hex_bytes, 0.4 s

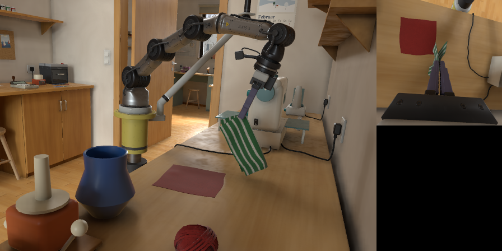R 171 144 832, -29 93 21, 33 -11 94, 3. Camera 341, 1 22 97, 100 -6 0

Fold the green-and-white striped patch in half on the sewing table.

7FBB826E9894879A4DF2E
